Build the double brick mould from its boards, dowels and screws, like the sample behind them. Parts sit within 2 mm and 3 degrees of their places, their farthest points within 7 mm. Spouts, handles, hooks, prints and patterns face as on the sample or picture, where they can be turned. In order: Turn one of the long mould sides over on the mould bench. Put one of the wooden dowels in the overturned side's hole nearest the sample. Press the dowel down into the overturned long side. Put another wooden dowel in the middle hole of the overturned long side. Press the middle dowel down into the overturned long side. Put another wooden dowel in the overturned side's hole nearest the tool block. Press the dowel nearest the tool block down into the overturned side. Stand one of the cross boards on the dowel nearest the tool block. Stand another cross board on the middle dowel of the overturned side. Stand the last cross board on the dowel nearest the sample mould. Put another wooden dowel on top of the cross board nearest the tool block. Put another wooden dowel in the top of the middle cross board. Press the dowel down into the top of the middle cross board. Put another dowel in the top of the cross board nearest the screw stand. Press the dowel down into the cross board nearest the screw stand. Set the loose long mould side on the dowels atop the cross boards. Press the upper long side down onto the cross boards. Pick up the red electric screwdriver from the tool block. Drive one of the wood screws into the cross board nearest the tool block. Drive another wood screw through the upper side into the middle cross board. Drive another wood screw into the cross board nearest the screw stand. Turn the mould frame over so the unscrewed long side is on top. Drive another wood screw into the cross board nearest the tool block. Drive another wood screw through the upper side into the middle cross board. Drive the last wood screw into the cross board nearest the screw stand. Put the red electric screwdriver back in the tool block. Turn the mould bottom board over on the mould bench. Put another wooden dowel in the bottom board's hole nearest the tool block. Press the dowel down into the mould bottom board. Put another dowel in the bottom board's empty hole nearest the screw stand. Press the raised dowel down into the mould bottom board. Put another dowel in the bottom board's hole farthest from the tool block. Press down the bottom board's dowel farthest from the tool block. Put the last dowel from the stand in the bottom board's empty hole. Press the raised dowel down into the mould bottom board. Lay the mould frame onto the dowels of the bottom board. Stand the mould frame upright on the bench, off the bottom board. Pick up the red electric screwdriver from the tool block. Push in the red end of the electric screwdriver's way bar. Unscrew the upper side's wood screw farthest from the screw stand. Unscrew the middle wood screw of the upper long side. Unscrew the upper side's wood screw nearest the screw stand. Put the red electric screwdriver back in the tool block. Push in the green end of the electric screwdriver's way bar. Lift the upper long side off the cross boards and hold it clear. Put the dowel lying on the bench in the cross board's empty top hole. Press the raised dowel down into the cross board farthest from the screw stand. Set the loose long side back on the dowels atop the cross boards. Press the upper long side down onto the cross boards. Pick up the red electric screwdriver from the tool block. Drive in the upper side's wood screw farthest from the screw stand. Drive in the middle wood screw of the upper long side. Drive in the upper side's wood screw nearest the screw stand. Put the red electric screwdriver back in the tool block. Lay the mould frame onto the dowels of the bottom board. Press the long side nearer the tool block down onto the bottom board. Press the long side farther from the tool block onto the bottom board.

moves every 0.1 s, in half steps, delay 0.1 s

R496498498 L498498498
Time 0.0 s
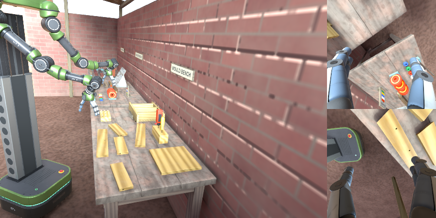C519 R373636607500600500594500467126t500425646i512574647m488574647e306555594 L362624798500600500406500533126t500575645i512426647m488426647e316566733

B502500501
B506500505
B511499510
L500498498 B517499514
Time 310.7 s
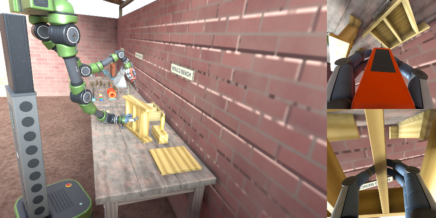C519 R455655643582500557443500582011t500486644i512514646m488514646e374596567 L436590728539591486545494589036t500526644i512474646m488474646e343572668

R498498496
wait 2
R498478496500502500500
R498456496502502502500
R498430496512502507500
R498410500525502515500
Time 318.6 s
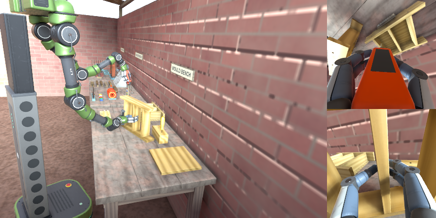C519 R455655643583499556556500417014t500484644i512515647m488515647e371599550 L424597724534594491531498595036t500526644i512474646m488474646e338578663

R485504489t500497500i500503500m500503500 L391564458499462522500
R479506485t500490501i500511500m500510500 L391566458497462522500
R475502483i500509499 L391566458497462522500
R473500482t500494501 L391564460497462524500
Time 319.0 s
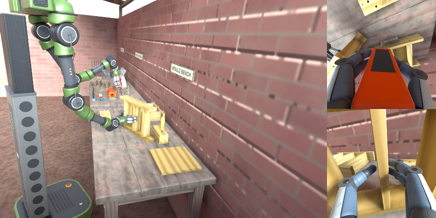C519 R453655641583499556556500417027t500478644i512521647m488521647e370599549 L405609717523597497509501600036t500526644i512474646m488474646e328588654

R469498478t500498501 L389564458499462524500
R467498476i500501500 L390564460499462524500
R462498472 L391564460499462522500
R460498470t500499500 L400560464499464520500
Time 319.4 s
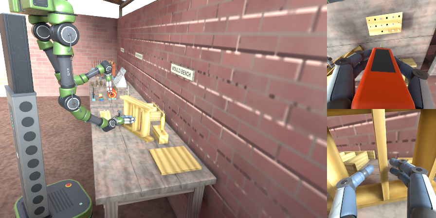C519 R448655638583500556556500417036t500473645i512526646m488526647e366600545 L386621710510599500486501599036t500526644i512474646m488474646e318594645

R458498470 L412558467499468518500
R471496480 L436558476499478514500
R483498489 L463556484498488508500
L484540493
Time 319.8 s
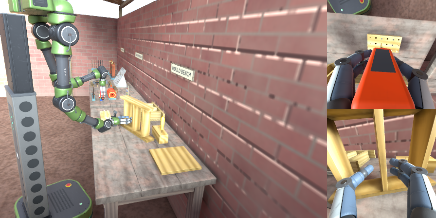C519 R441655634583500556556500417037t500473645i512526646m488526647e361599539 L371632705501600500469500595036t500526644i512474646m488474646e309597639

hold
hold
hold
hold
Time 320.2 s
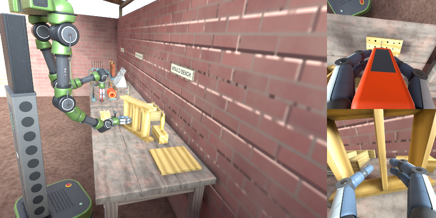C519 R441655634583500556556500417037t500473645i512526646m488526647e360599539 L370636705500600500468500595036t500526644i512474646m488474646e308597638

hold
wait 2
L500494500
hold
L498494498
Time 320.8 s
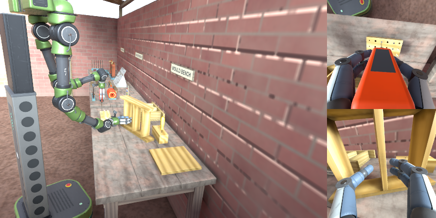C519 R441655634583500556556500417037t500473645i512526646m488526647e360599539 L370636705500600500468500595036t500526644i512474646m488474646e308597638

hold
hold
L498508498
L498520500
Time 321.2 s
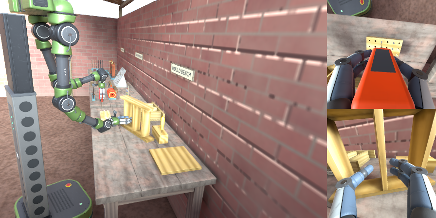C519 R441655634583500556556500417037t500473645i512526646m488526647e360599539 L370636705500600500468500595036t500526644i512474646m488474646e308597638

L498526500
L498524498
L500518498
L500514498
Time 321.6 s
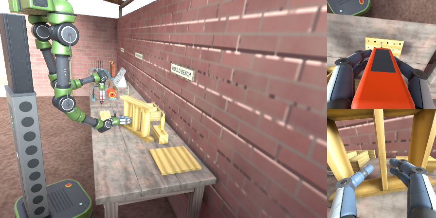C519 R441655634583500556556500417037t500473645i512526646m488526647e360599539 L370640705500600500468500595036t500526644i512474646m488474646e307598638

L498510498
L498508498
L498508498
L498510498
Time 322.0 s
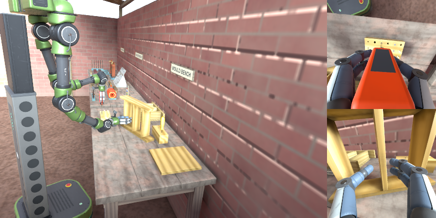C519 R441655634583500556556500417037t500473645i512526646m488526647e360599539 L370643705500600500468500595036t500526644i512474646m488474646e307598637

L498510498
L498510498
L498512498
hold
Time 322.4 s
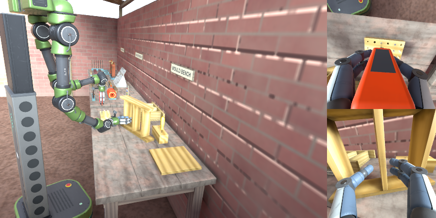C519 R441655633583500556556500417037t500473645i512526646m488526647e360599539 L370644705500600500468500595036t500526644i512474646m488474646e307598637

L498506498
L496502498
L496492496
L496480496
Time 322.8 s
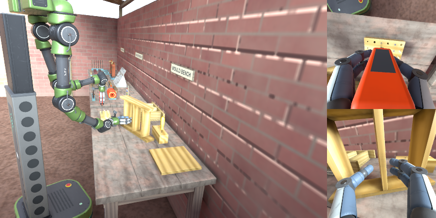C519 R441655633583500556556500417037t500473645i512526646m488526647e360599539 L370644705500600500468500595036t500526644i512474646m488474646e307598638

L498466498
L500454498
L500446498
L498442498
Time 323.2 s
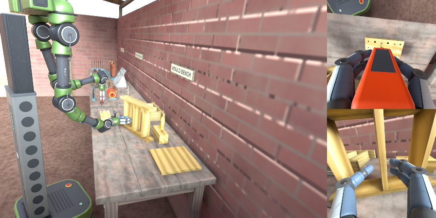C519 R441655634583500556556500417037t500473645i512526646m488526647e360599539 L370640705500600500468500595036t500526644i512474646m488474646e307598638

L498440500
L498442500
L500458498
hold
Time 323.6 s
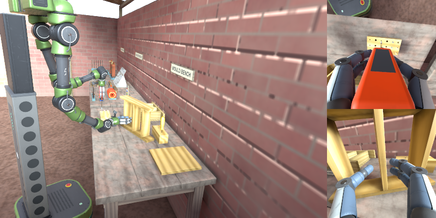C519 R441655633583500556556500417037t500473645i512526646m488526647e360599539 L370630705500600500468500595036t500526644i512474646m488474646e309597639

hold
hold
hold
hold
hold
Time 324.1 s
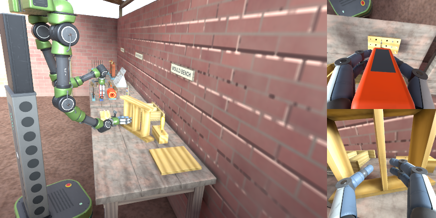C519 R441655634583500556556500417037t500473645i512526646m488526647e360599539 L370628705500600500468500595036t500526644i512474646m488474646e309597639

L498498500
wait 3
L518464473498512500500
L537430448498524500500
L556406429498534500500
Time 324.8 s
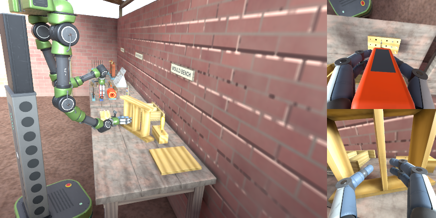C519 R441655634583500556556500417037t500473645i512526646m488526647e360599539 L371627704500600500469500595036t500526644i512474646m488474646e309597639

L562404422498538500500
L565406420496540500500
L568410422496540500500
L572414422496538500500
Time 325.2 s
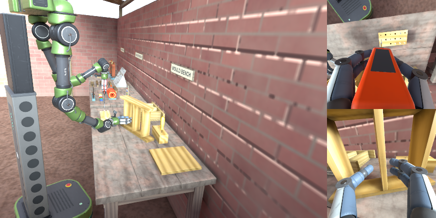C519 R441655633583500556556500417037t500473645i512526646m488526647e360599539 L381611692499600499491501600036t500526644i512474646m488474646e316595639

L574418422498538500500
L577422419498538500500
L581426419498538500500
L585430419498538500500
